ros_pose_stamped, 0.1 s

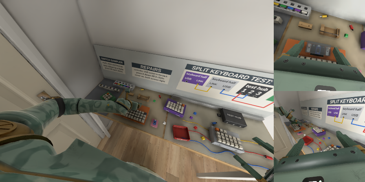R 351 -366 165, 65 76 -9, 75 -61 24, 110. L 474 190 56, 70 -1 -71, 0 -100 1, 98. Base. Head 21 47. Camera 116 28 598, 64 24 -73, 36 -93 0
right_pose: {position: {x: 0.3506, y: -0.3661, z: 0.1653}, orientation: {x: -0.630, y: -0.389, z: -0.641, w: 0.205}}
right_gripper: {position: 0.1100}
left_pose: {position: {x: 0.4743, y: 0.1901, z: 0.0562}, orientation: {x: 0.926, y: 0.000, z: 0.378, w: 0.004}}
left_gripper: {position: 0.0981}
base: {forward: 0.0000, left: 0.0000, turn_left: 0.000}
head: {pan: 0.363, tilt: 0.821}

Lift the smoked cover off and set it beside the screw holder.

right_pose: {position: {x: 0.3506, y: -0.3662, z: 0.1652}, orientation: {x: -0.629, y: -0.389, z: -0.641, w: 0.205}}
left_pose: {position: {x: 0.4746, y: 0.1900, z: 0.0528}, orientation: {x: 0.926, y: 0.004, z: 0.377, w: 0.002}}
head: {pan: 0.362, tilt: 0.821}
